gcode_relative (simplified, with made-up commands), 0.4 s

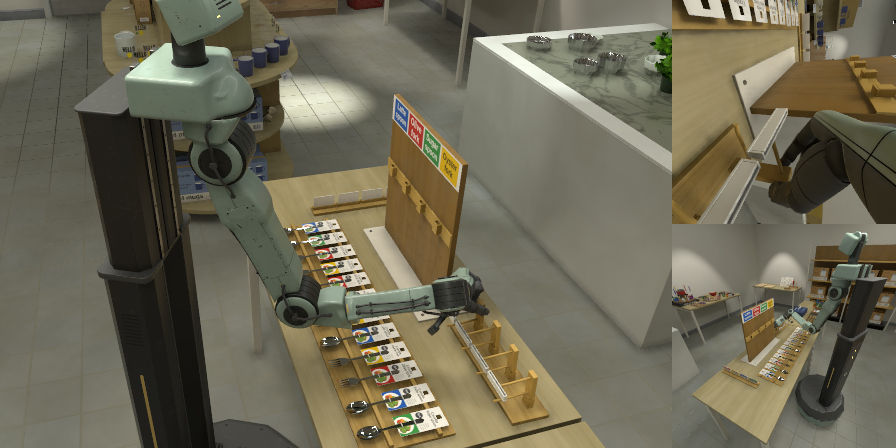R 659 205 104, 68 32 -66, -43 90 0, 11, tips 19 35 149, 20 78 151, 8 52 90, -14 49 80. Base. Camera 495 -1131 1201, -13 82 -55, 98 17 2

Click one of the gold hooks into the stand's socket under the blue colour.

G91 G1 X0.0 Y0.0 Z0.0 A0.0 B0.0 C0.0 S0.0
M100 (thumb) 4.0 30.9 -12.6
M100 (index) 5.5 -30.3 -13.4
M100 (middle) 0.1 -1.0 -4.1
M100 (ring) 0.0 0.0 -4.1
